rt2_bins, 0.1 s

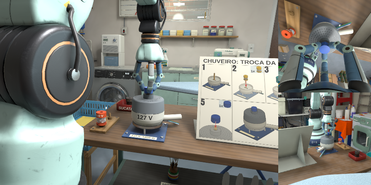R 380 70 956, 0 0 -100, 16 -99 0, 23, tips 0 -19 146, 16 10 146, -18 10 145. Base. Camera -176 -263 1079, 81 54 -21, 56 -83 2

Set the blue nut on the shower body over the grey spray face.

0 128 128 128 128 128 87 239 128 128 128 128 128 128 128 128 128 128 128 128
